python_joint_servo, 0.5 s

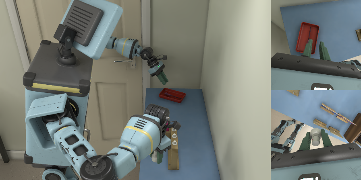R joints 112 65 -92 122 97 -94 -155, 378 -300 1080, -1 0 -100, 54 -84 0, 32. L joints 82 77 -82 98 -86 42 -17, 517 421 972, 51 -33 -80, -54 -84 0, 23. Torso joints 496. Base. Camera 278 -1108 1931, 3 83 -55, 100 -5 -3
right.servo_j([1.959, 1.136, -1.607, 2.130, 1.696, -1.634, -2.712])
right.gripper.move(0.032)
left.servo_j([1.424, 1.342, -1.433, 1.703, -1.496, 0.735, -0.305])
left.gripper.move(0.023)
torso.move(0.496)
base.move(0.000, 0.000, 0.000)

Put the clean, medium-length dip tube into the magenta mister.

right.servo_j([1.957, 1.136, -1.608, 2.129, 1.695, -1.632, -2.713])
right.gripper.move(0.000)
left.servo_j([1.578, 1.144, -1.458, 1.903, -1.779, 1.035, 0.212])
